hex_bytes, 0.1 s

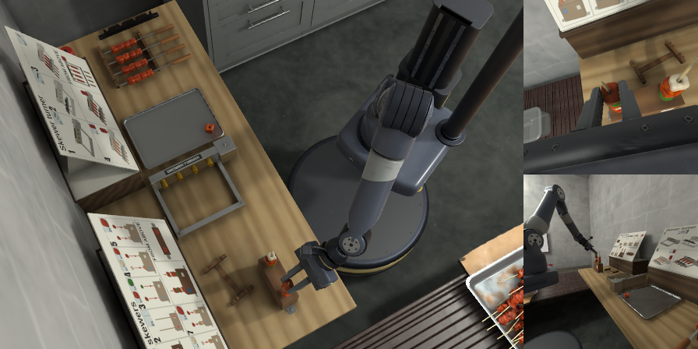R 92 1436 308, -65 67 -34, -47 0 88, 24. Base. Camera 1621, 1 92 39, 100 -2 0

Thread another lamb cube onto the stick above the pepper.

800800800800800800D65800800800
